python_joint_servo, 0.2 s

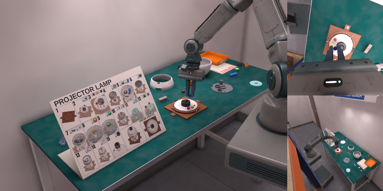R joints 55 49 40 110 -36 40 -94, 492 -167 92, -2 15 -99, 99 15 0, 13. Torso joints 589. Base. Camera -90 977 790, 52 -70 -48, -82 -57 -5
arm.servo_j([0.965, 0.858, 0.700, 1.921, -0.626, 0.690, -1.636])
arm.gripper.move(0.013)
torso.move(0.589)
base.move(0.000, 0.000, 0.000)

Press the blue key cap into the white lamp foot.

arm.servo_j([0.993, 0.893, 0.679, 1.925, -0.668, 0.670, -1.699])
arm.gripper.move(0.000)
